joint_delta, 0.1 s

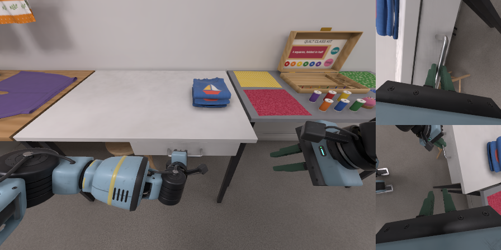R joints 141 73 -96 140 86 -65 -24, 431 -219 902, 39 34 -86, 91 -1 42, 22. L joints 105 20 -106 104 4 -74 14, 586 15 709, 85 -14 -51, -52 2 -86, 12. Torso joints 293. Base. Head 0 42. Camera 231 0 1200, 74 0 -67, 0 -100 0

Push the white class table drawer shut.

R500500500501500500501500 L497501501504491495501497 B500500500
